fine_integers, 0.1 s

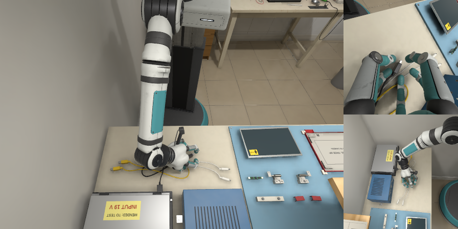R 606 157 834, -39 52 -76, 90 39 -20, 46, tips 0 -31 147, 29 -10 147, 18 25 147, -18 25 147, -29 -9 147. Base. Camera 878 130 1525, -55 -11 -82, -20 98 0
60579,15702,83367,-14176,-19949,-2739,4560,0,-3104,14684,2907,-956,14701,1795,2465,14664,-1784,2518,14671,-2903,-949,14676,0,0,0

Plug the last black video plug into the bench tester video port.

60639,15479,82722,-14186,-19943,-2713,4015,0,-2704,14684,2507,-806,14701,1593,2164,14664,-1582,2216,14671,-2553,-800,14676,-11,9,1
